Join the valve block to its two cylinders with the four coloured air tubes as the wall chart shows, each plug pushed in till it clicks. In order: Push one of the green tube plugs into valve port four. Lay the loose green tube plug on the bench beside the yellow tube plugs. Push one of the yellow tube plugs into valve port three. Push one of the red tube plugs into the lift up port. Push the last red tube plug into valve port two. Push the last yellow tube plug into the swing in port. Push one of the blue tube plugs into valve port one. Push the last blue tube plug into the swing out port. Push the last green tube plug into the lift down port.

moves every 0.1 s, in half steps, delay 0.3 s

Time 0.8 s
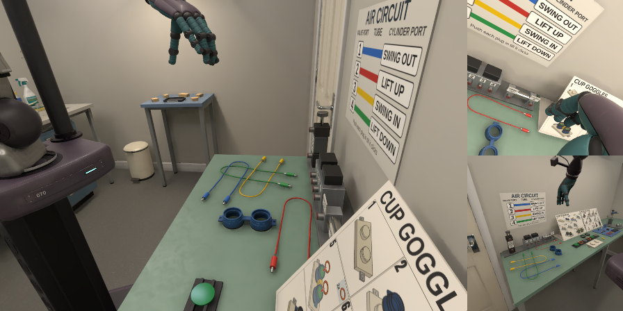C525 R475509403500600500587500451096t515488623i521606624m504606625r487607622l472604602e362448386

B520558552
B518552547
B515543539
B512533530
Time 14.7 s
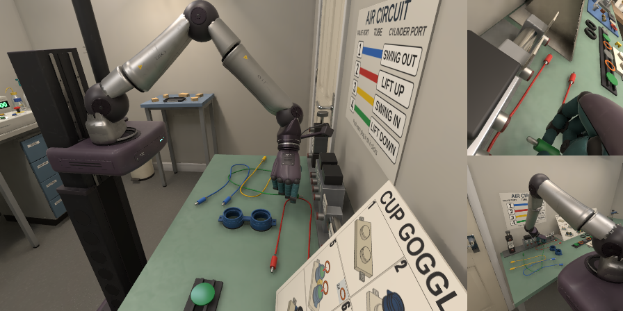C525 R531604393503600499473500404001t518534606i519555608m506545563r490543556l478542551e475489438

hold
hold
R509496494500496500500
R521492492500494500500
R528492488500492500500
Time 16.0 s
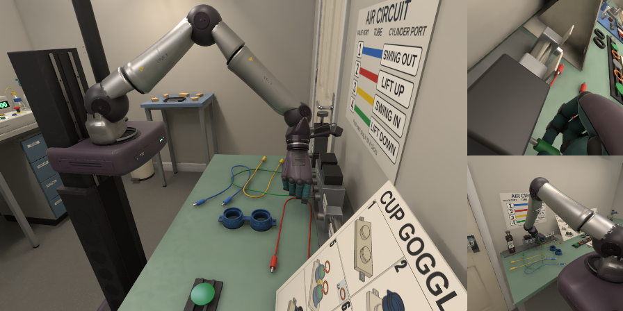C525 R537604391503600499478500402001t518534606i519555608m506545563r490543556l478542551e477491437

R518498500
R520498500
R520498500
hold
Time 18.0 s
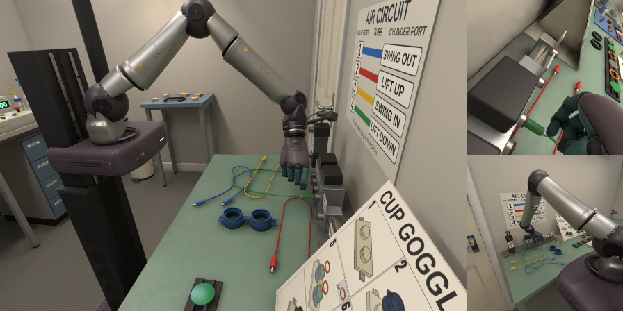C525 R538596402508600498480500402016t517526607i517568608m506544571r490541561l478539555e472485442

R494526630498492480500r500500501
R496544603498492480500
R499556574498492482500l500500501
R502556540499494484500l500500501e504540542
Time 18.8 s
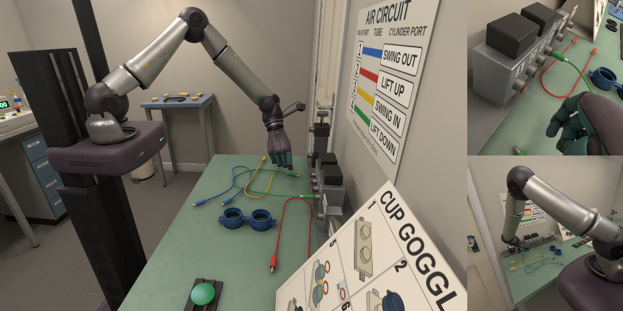C525 R538604439528596497488500401014t517527606i517568608m506544574r490540566l479539559e466489467

hold
hold
R502510498
R507522496
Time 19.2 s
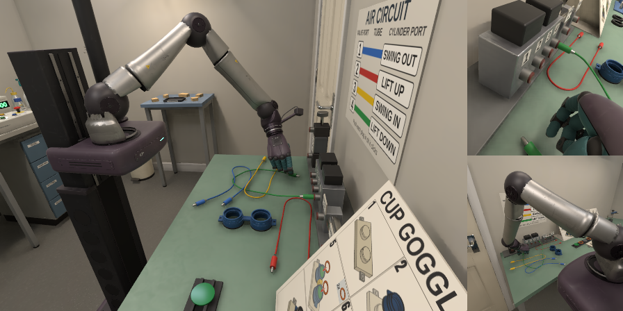C525 R539608440531595497489500401014t517527606i517568608m506544574r490540566l479539559e467492468

R509532496
R507534496
R504530497
R499524496
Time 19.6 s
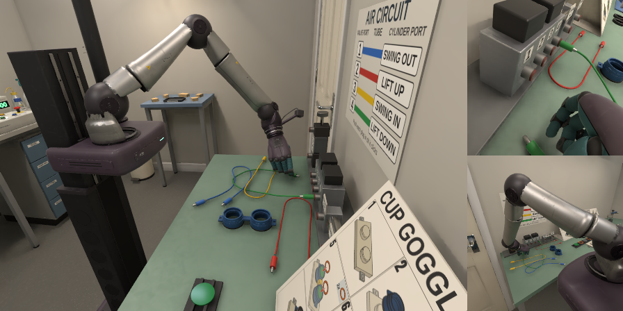C525 R540610439531595497489500401014t517527606i517568608m506544574r490540566l479539559e468493468

R500514498
hold
R498506498498500500500
hold
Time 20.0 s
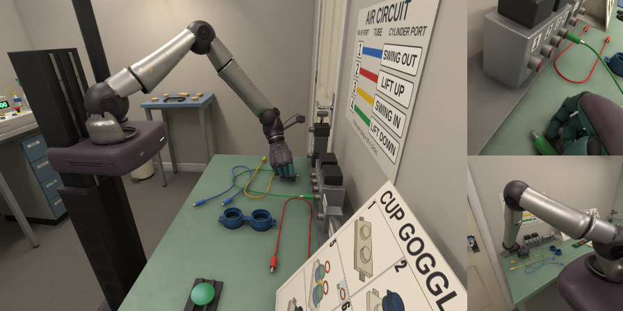C525 R541615439531595497489501401014t517527606i517567607m506544574r490540566l479539559e470498469

hold
hold
Rt501504501i501496501
hold
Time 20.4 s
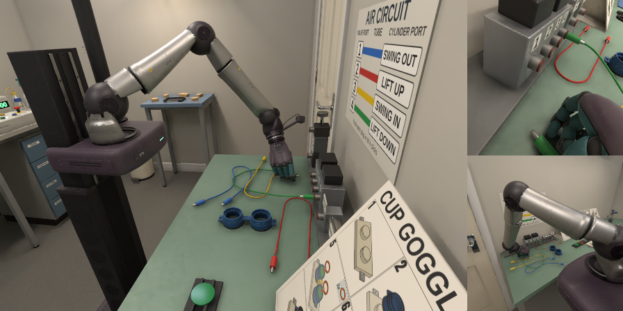C525 R541615439531595497489500401014t517527605i517568607m506544574r490540566l479539559e470498469

Ri500495501
Ri500495500
Rt499502500i500495500
Rt499498500i500495500
Rt499497501i500496501
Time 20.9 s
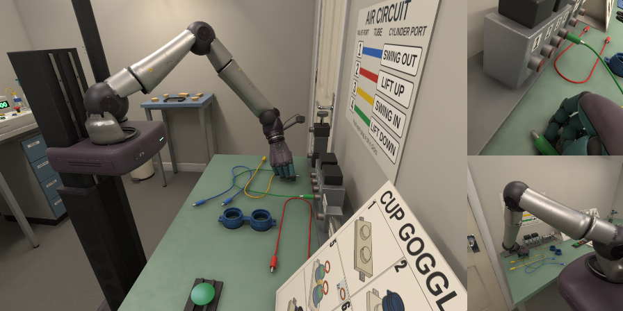C525 R541615439531595497489500401009t518530606i518564608m506544574r490540566l479539559e470498469

Rt500502500i501498499
Rt500510497i501494496m500500497r500500497l500500498
Rt501516494i502489493l501500497
R494494499500496500500t501514494i502489494m500500497r500500497
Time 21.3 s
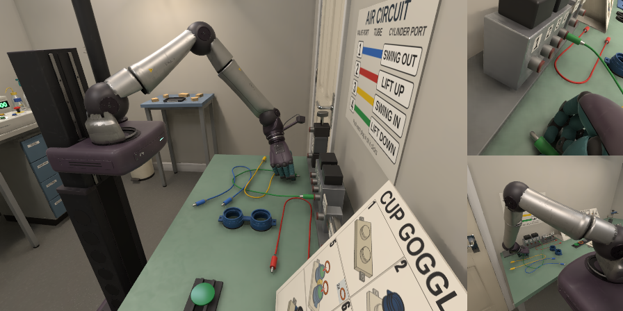C525 R541615439531595496489500401007t518530605i518559607m506544574r490540566l479539559e470498469

R490472502500490500500t501513495i502487494m500500497r500500497l501501497
R483456518500474502500t502513495m500500497r500500497
R481448545501452504500t501509497i501490495m500500497l500500498
R475456568499432506500t502504498i498494497m500500497r500500497l500500498
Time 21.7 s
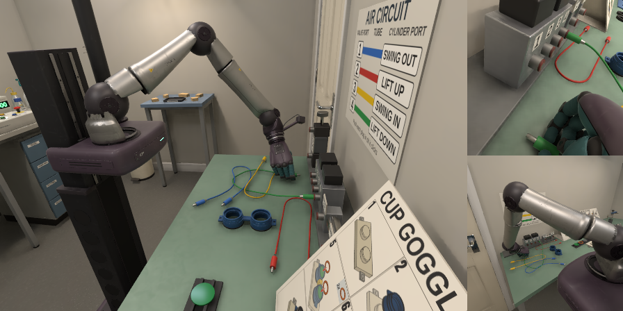C525 R541615439531595497490500401001t518535604i519557606m506544571r490540563l479539557e470498469

R474468585498422509500m500500497l500500498e447448519
R472480591498416509500m500500497r500501497l500501498e449460523
R470490596497416507500m500500497l500501498e452470526
R469498596497416507500e452482536
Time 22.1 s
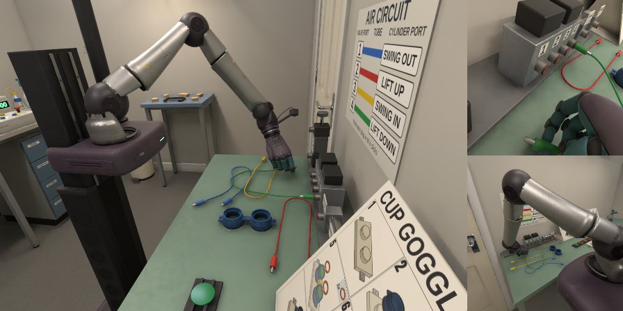C525 R539609445529596503510500401001t517535606i519557607m506544568r490540560l479540554e464491471

R467504599495416507500m500501498r499501499l500501499e452494546
R471516590495416505500e448518568
R473530577493416506500
R479540555495426505500t501506497r500501499e425600632
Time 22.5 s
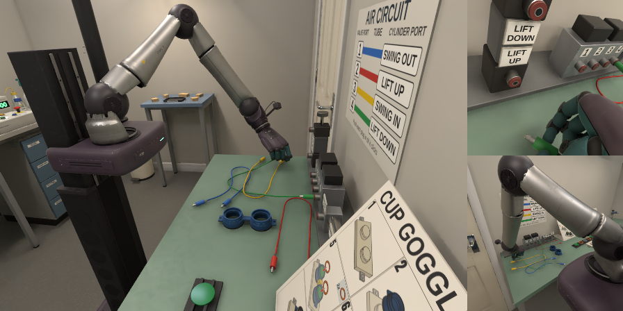C525 R535607460521597513553500415001t518535606i519557608m507544564r490541557l478541552e456485475

R484540534495446505500t501508496i501492495e431614622
R493526516498466500500t501509495i501490494r500501499e449596588
Rt501508496i502491495r500501499e471562549
Rt501505498i501494497
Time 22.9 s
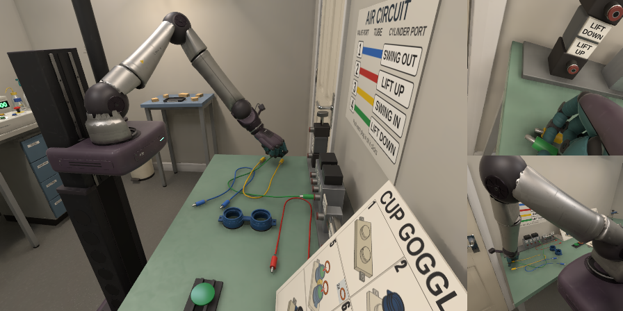C525 R531611473511598517584500446001t518535605i519557608m506545563r490542557l478541551e447491488

hold
hold
hold
hold
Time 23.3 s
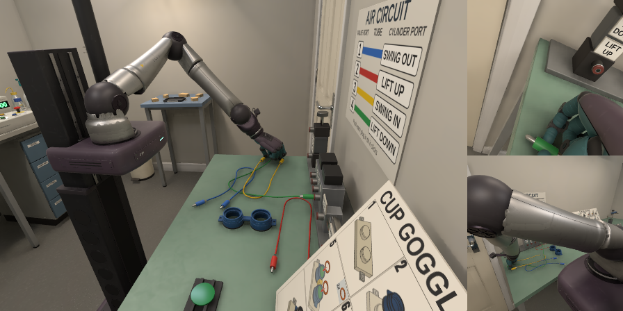C525 R530614475508598517591500459001t518535605i519557607m507545563r490543556l478541551e441503499

hold
hold
hold
hold
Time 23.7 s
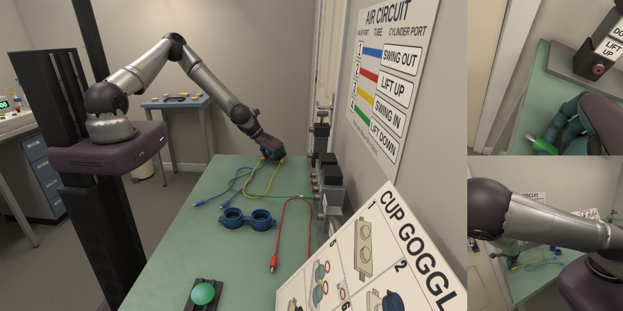C525 R530614475508598517591500459002t518535606i518557608m507545563r490543556l478541551e441503500

hold
hold
hold
hold
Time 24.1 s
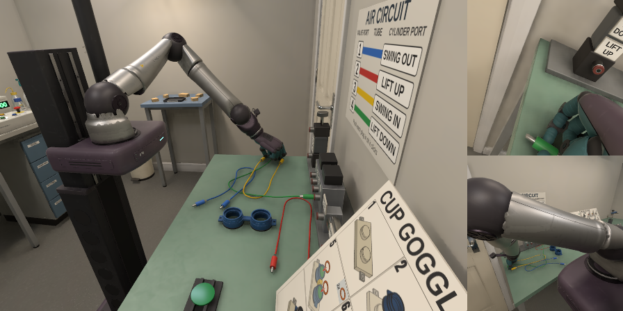C525 R530614475508598517591500459002t518535606i518557608m507545563r490543556l478541551e441503500

hold
hold
hold
hold
